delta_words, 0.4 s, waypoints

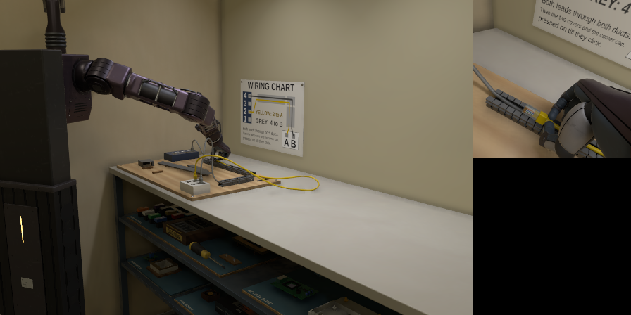R -82 406 1931, -25 93 28, 80 3 60, 0, tips 15 28 90, 16 43 92, 6 37 54, -8 34 49, -18 34 44. Base. Camera 1287, 0 20 98, 100 0 0

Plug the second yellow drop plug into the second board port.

R left 2 up 4 near 2 tipnear 8 tipleft 11 open 1t500506497i501494496m500501499r500501499l500500500 B500500500
